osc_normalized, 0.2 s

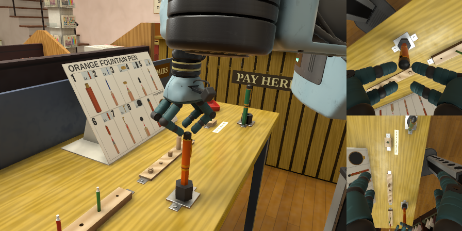R 250 -299 330, 0 0 -100, -97 26 0, 112, tips 19 -66 131, 19 66 131, -19 66 131, -19 -66 131. L 369 79 155, 0 0 -100, 77 64 0, 20, tips 19 18 109, 19 -18 109, -19 -18 109, -19 18 109. Base. Camera 305 626 397, 15 -93 -34, -98 -17 4

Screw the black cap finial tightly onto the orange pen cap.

[0.000, 0.000, 0.000, 0.000, 0.000, 0.000, -1.00, 0.000, 0.000, 0.000, 0.000, 0.000, 0.000, 0.000, 0.000, 0.000, 0.000, 0.000, 0.000, 0.020, 0.043, 0.005, 0.001, 0.001, 0.664, 0.64, 0.000, 0.000, 0.000, 0.000, 0.000, 0.000, 0.000, 0.000, 0.000, 0.000, 0.000, 0.000, 0.000, 0.000, 0.000]
